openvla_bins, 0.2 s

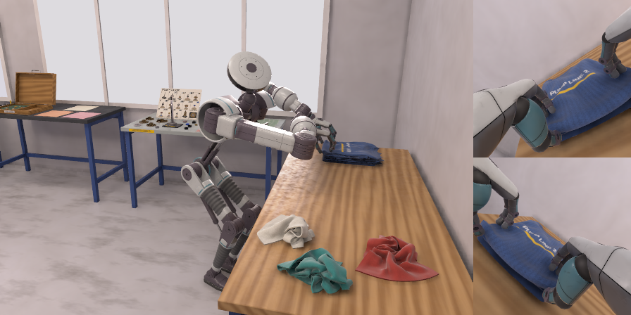R 549 -49 2429, 26 92 28, 96 -23 -13, 42, tips 21 27 153, 30 89 154, 6 89 154. L 602 -116 2619, 25 94 24, -94 17 29, 42, tips 21 -27 153, 30 -89 154, 6 -89 154. Base. Camera 1587, 0 -95 -31

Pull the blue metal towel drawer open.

125 126 128 128 128 128 87 128 129 128 128 128 128 128 128 128 125 127 128 128 128 128 89 128 128 128 128 128 128 128 128 128 128 128 128
